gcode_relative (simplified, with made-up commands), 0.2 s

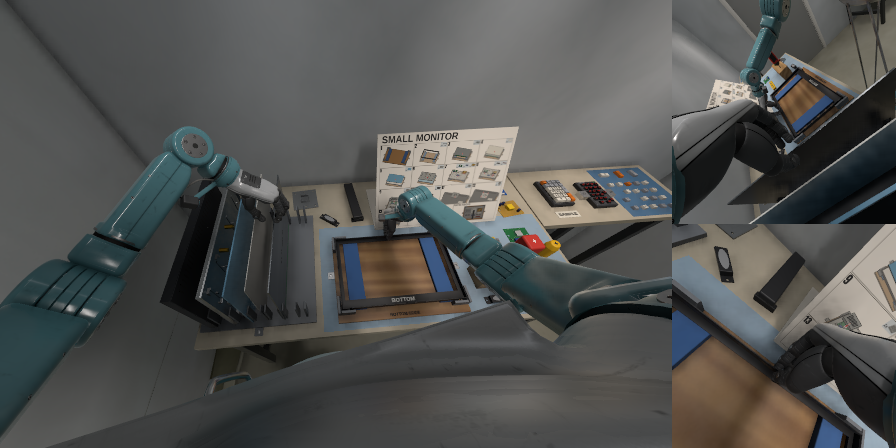R 471 -314 26, -32 12 -94, 93 -18 -33, 0, tips 15 40 123, 20 53 125, 4 54 125. L 477 45 251, 0 2 -100, 18 98 2, 20, tips 15 -29 124, 21 -64 125, 4 -65 125. Base. Head -16 54. Camera 94 -20 715, 56 -16 -81, -27 -96 0

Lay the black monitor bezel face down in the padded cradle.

T1 M100 (thumb) -2.2 -11.0 4.2
T1 M100 (index) 0.6 8.3 2.6
T1 M100 (middle) -0.2 4.7 1.2
T2 G91 G1 X0.0 Y0.0 Z0.0 A0.0 B0.0 C0.0 S20.5
